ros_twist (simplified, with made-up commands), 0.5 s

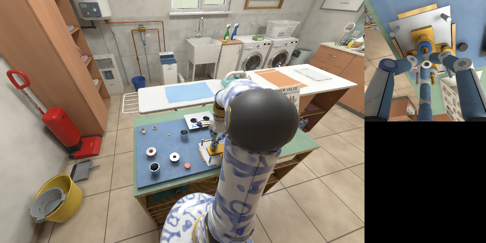R 412 -150 142, 4 -6 -100, 73 -68 7, 13, tips 0 -13 146, 14 8 146, -13 7 147. Base. Camera 20 130 685, 71 -18 -68, -25 -97 0

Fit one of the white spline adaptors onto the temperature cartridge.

twist: {linear: {x: 0.001, y: 0.001, z: -0.023}, angular: {x: 0.02, y: -0.01, z: 0.00}}
gripper: {position: 0.000}
thumb: {thumb_x: 0.000, thumb_y: 0.000, thumb_z: 0.000}
index: {index_x: 0.000, index_y: 0.000, index_z: 0.000}
middle: {middle_x: 0.000, middle_y: 0.000, middle_z: 0.000}
cmd_vel: {linear: {x: 0.000, y: 0.000}, angular: {z: 0.000}}
